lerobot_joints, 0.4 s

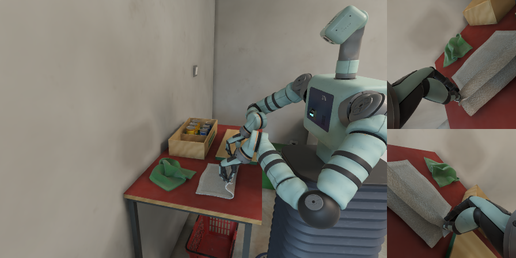R joints 43 43 -62 130 62 -126 134, 382 -126 79, 1 0 -100, 98 -19 1, 0, tips 12 31 105, 18 43 106, 3 44 106. L joints 37 37 -50 122 52 -106 92, 420 89 79, 2 0 -100, -98 18 -2, 0, tips 14 -31 105, 18 -42 106, 4 -36 102. Torso joints 317. Base. Camera 493 848 564, 7 -94 -34, -100 -8 0
{"right_j1.pos": 43.0, "right_j2.pos": 43.5, "right_j3.pos": -61.9, "right_j4.pos": 130.5, "right_j5.pos": 62.3, "right_j6.pos": -126.4, "right_j7.pos": 133.8, "right_grip.pos": 0, "right_thumb_x.pos": 12.0, "right_thumb_y.pos": 30.5, "right_thumb_z.pos": 104.7, "right_index_x.pos": 17.9, "right_index_y.pos": 43.2, "right_index_z.pos": 105.6, "right_middle_x.pos": 3.4, "right_middle_y.pos": 43.6, "right_middle_z.pos": 105.7, "left_j1.pos": 37.3, "left_j2.pos": 36.6, "left_j3.pos": -50.1, "left_j4.pos": 122.1, "left_j5.pos": 52.2, "left_j6.pos": -105.8, "left_j7.pos": 92.1, "left_grip.pos": 0, "left_thumb_x.pos": 13.7, "left_thumb_y.pos": -31.2, "left_thumb_z.pos": 105.1, "left_index_x.pos": 18.2, "left_index_y.pos": -42.5, "left_index_z.pos": 105.6, "left_middle_x.pos": 3.9, "left_middle_y.pos": -35.7, "left_middle_z.pos": 102.0, "t1.pos": 317.2, "forward.pos": 0.0, "left.pos": 0.0, "turn_left.pos": 0.0}

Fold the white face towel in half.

{"right_j1.pos": 44.0, "right_j2.pos": 44.1, "right_j3.pos": -65.6, "right_j4.pos": 119.7, "right_j5.pos": 46.3, "right_j6.pos": -109.2, "right_j7.pos": 124.2, "right_grip.pos": 0, "right_thumb_x.pos": 18.1, "right_thumb_y.pos": 69.3, "right_thumb_z.pos": 81.8, "right_index_x.pos": 15.1, "right_index_y.pos": 18.5, "right_index_z.pos": 90.8, "right_middle_x.pos": 4.4, "right_middle_y.pos": 30.1, "right_middle_z.pos": 97.6, "left_j1.pos": 38.9, "left_j2.pos": 34.2, "left_j3.pos": -53.2, "left_j4.pos": 109.5, "left_j5.pos": 38.6, "left_j6.pos": -88.9, "left_j7.pos": 85.0, "left_grip.pos": 0, "left_thumb_x.pos": 18.8, "left_thumb_y.pos": -70.2, "left_thumb_z.pos": 81.5, "left_index_x.pos": 14.3, "left_index_y.pos": -14.8, "left_index_z.pos": 89.0, "left_middle_x.pos": 4.5, "left_middle_y.pos": -29.1, "left_middle_z.pos": 97.5, "t1.pos": 317.1, "forward.pos": 0.0, "left.pos": 0.1, "turn_left.pos": 0.0}
